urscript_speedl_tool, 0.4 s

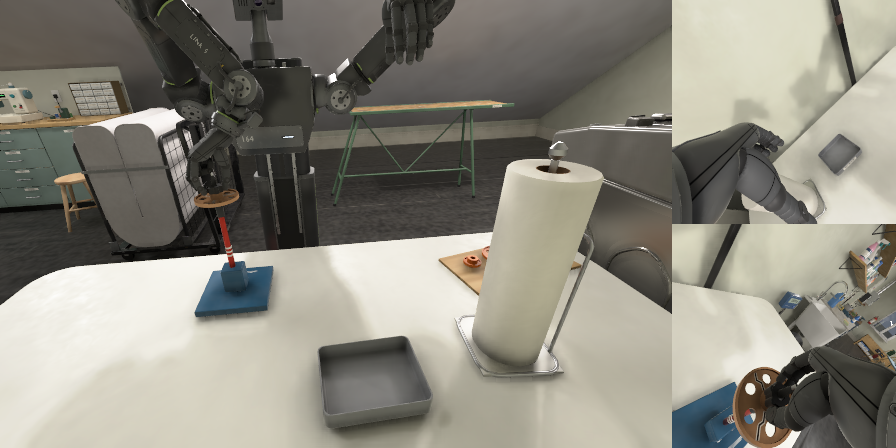R -263 211 608, 0 100 0, -87 0 -49, 28, tips 12 20 105, 20 61 105, 5 59 105, -8 34 55, -18 33 50. L 96 -11 558, 0 100 0, -5 0 100, 81, tips 13 10 103, 18 -89 104, 3 -90 105, -11 -90 102, -24 -88 86. Base. Camera 487, -2 45 89, 100 4 0

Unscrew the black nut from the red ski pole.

speedl(in_tool([0.001, 0.002, 0.000, 0.00, -0.01, -0.14]), a=5) # right
rq_move(184) # right
set_thumb([0.000, -0.006, -0.002]) # right
set_index([0.000, -0.012, 0.000]) # right
set_middle([0.000, 0.001, -0.002]) # right
set_ring([0.000, 0.000, 0.000]) # right
set_little([0.000, 0.000, 0.000]) # right
speedl(in_tool([0.000, 0.000, 0.000, 0.00, 0.00, 0.00]), a=5) # left
rq_move(0) # left
set_thumb([0.000, 0.000, 0.000]) # left
set_index([0.000, 0.000, 0.000]) # left
set_middle([0.000, 0.000, 0.000]) # left
set_ring([0.000, 0.000, 0.000]) # left
set_little([0.000, 0.000, 0.000]) # left
set_base([0.000, 0.000, 0.000])
